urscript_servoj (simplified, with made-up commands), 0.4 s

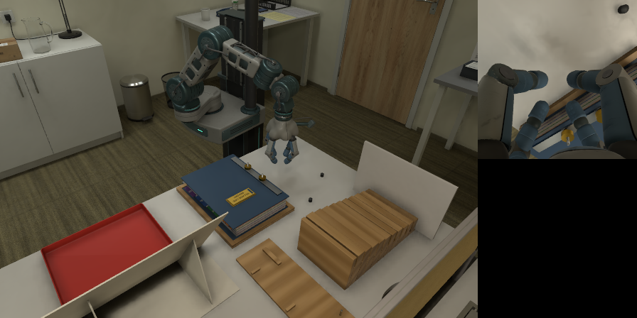R joints -24 -77 31 86 0 63 102, 126 500 865, 0 1 -100, 100 -1 0, 40, tips 0 -30 157, 30 0 158, 0 30 157, -30 0 157. Torso joints 507. Base. Camera 929 1134 1597, -55 -59 -59, -72 69 -1
servoj([-0.4237, -1.3449, 0.5449, 1.4971, 0.0039, 1.0933, 1.7758])
rq_move(191)
set_thumb([0.000, -0.030, 0.157])
set_index([0.030, 0.000, 0.158])
set_middle([0.000, 0.030, 0.157])
set_ring([-0.030, 0.000, 0.157])
set_torso([0.507])
set_base([0.000, 0.000, 0.0000])

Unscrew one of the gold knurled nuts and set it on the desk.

servoj([-0.2475, -1.3737, 0.4053, 1.6497, -0.0071, 1.0854, 1.7079])
set_index([0.031, 0.000, 0.157])
set_base([0.000, 0.000, -0.0001])
